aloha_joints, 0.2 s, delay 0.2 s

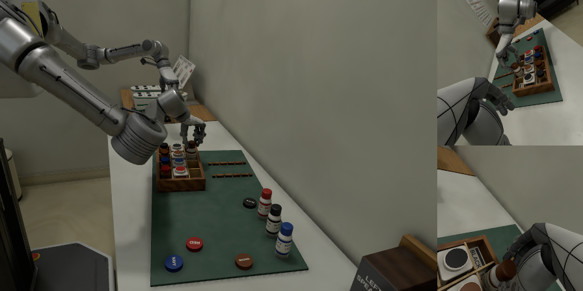R joints 47 31 -72 104 19 -65 64, 611 -2 120, 2 1 -100, 91 40 2, 30, tips 15 26 134, 26 74 136, 6 71 135, -11 47 61. L joints 24 56 -19 110 84 -75 -34, 573 310 211, 0 0 -100, -34 94 0, 60, tips 12 -13 134, 26 -89 136, 7 -89 135, -11 -44 71. Torso joints 819. Base. Camera 310 -1050 636, 33 84 -43, 94 -34 7
[0.419, 0.970, -0.335, 1.928, 1.460, -1.313, -0.588, 0.58, 0.012, -0.013, 0.134, 0.026, -0.089, 0.136, 0.007, -0.089, 0.135, -0.011, -0.044, 0.071, 0.812, 0.543, -1.260, 1.812, 0.335, -1.143, 1.109, 0.29, 0.015, 0.026, 0.134, 0.026, 0.074, 0.136, 0.006, 0.071, 0.135, -0.011, 0.047, 0.061, 0.819, 0.000, 0.000, 0.000]

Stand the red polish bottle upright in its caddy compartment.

[0.420, 0.971, -0.335, 1.929, 1.461, -1.314, -0.586, 0.58, 0.013, -0.013, 0.134, 0.026, -0.089, 0.135, 0.007, -0.089, 0.135, -0.011, -0.044, 0.072, 0.851, 0.585, -1.248, 1.869, 0.384, -1.176, 1.116, 0.50, 0.013, 0.017, 0.134, 0.025, 0.084, 0.136, 0.006, 0.085, 0.135, -0.011, 0.044, 0.070, 0.818, 0.000, 0.000, 0.000]
